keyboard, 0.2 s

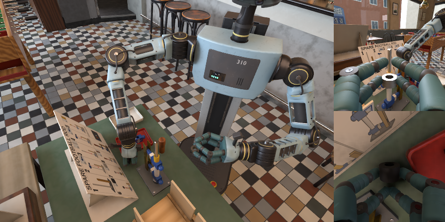R -143 827 495, 1 100 0, 1 0 100, 25, tips 19 -20 131, 19 21 130, -19 5 131, -19 -6 131. L 122 544 383, -99 0 12, 12 0 99, 4, tips 19 11 129, 19 -9 128, -19 -18 131, -19 19 131. Base. Camera 847, 2 70 71, 100 -3 0

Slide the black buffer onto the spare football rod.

R> r20 x15 L> x1
